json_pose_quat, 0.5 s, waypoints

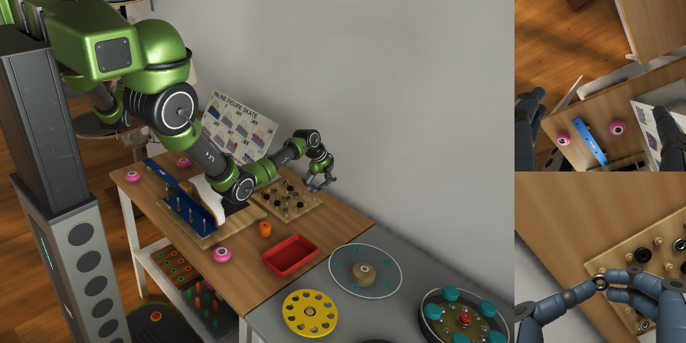R 696 -238 69, -1 0 -100, -87 50 1, 9, tips 0 -13 128, 12 13 130, -12 13 131. L 534 539 223, 0 -1 -100, 82 -57 0, 126, tips 0 75 145, 12 -74 147, -12 -74 147. Base. Camera -333 -908 960, 60 57 -56, 71 -71 3
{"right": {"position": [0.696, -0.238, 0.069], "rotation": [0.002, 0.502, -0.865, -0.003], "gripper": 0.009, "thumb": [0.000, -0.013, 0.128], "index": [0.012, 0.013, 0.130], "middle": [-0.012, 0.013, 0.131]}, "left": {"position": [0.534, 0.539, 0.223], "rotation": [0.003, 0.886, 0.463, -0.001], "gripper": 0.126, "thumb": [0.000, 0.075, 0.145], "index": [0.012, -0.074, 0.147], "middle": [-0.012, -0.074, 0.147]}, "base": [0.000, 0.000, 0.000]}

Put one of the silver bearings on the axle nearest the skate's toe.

{"right": {"position": [0.687, -0.342, 0.074], "rotation": [-0.024, 0.000, -1.000, 0.011], "gripper": 0.000, "thumb": [0.000, -0.004, 0.123], "index": [0.012, 0.006, 0.126], "middle": [-0.012, 0.005, 0.127]}}
